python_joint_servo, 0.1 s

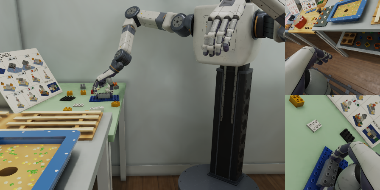R joints 21 101 -63 123 24 -50 109, 368 -524 793, 3 -2 -100, 72 -70 3, 58, tips 15 9 124, 23 82 126, 6 82 125, -10 43 56, -22 42 51. L joints 75 38 -45 104 54 -104 45, 592 199 1085, 0 0 -100, -100 0 0, 96, tips 15 12 123, 21 -106 124, 4 -106 125, -13 -107 122, -28 -104 102. Torso joints 647. Base. Camera 1261 486 1150, -74 -61 -26, -63 77 -1
right.servo_j([0.365, 1.771, -1.100, 2.142, 0.410, -0.875, 1.902])
right.gripper.move(0.058)
right.move_thumb(0.015, 0.009, 0.124)
right.move_index(0.023, 0.082, 0.126)
right.move_middle(0.006, 0.082, 0.125)
right.move_ring(-0.010, 0.043, 0.056)
right.move_little(-0.022, 0.042, 0.051)
left.servo_j([1.309, 0.669, -0.786, 1.812, 0.934, -1.808, 0.786])
left.gripper.move(0.096)
left.move_thumb(0.015, 0.012, 0.123)
left.move_index(0.021, -0.106, 0.124)
left.move_middle(0.004, -0.106, 0.125)
left.move_ring(-0.013, -0.107, 0.122)
left.move_little(-0.028, -0.104, 0.102)
torso.move(0.647)
base.move(0.000, 0.000, 0.000)

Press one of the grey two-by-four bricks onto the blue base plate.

right.servo_j([0.364, 1.764, -1.097, 2.136, 0.423, -0.879, 1.898])
right.gripper.move(0.043)
right.move_thumb(0.016, 0.032, 0.121)
right.move_index(0.022, 0.070, 0.124)
right.move_middle(0.006, 0.072, 0.123)
right.move_little(-0.021, 0.042, 0.051)
